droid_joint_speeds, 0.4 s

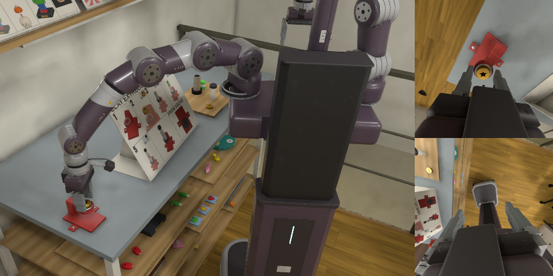R joints -30 8 4 113 0 54 30, 347 -23 391, 0 0 -100, 0 -100 0, 94. L joints 123 71 12 52 0 45 -35, -227 637 86, 0 0 -100, 100 -4 0, 48. Torso joints 816. Base. Camera -1042 259 909, 82 2 -57, 5 -100 3

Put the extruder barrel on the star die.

[0.00, 0.00, 0.00, 0.00, 0.00, 0.00, 0.00, 0.00, -0.10, -0.72, 0.26, 0.67, 0.00, -0.22, 0.01, 0.46, 0.000, 0.000, 0.000, 0.000]
